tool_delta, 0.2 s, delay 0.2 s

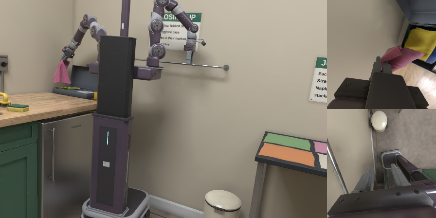R 177 -3 1837, 0 100 0, -29 0 -96, 54. L -865 77 2320, -59 75 28, 68 66 -33, 9. Base. Camera 1270, 2 18 98, 100 -9 0

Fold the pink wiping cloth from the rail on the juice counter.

R500500500500500500500 L457524454489500500496 B500500500
